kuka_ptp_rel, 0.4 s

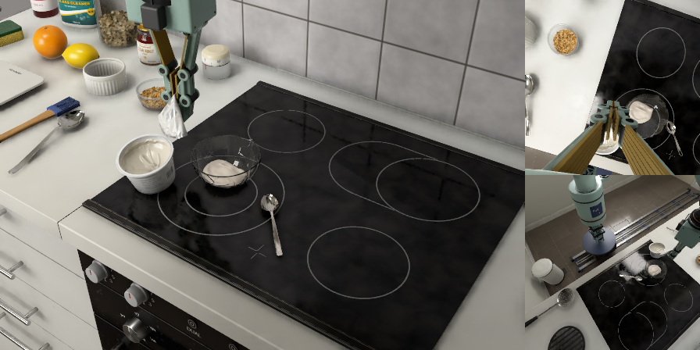R joints -3 45 85 0 50 -7, 909 48 1015, 0 0 -100, 17 -98 0, 0. Torso joints 164. Camera 201 -634 1606, 65 47 -60, 58 -81 -1

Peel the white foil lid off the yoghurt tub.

PTP_REL {A1 0.14, A2 -0.34, A3 -0.16, A4 0.01, A5 0.50, A6 -0.14}
GRIP(0.0)
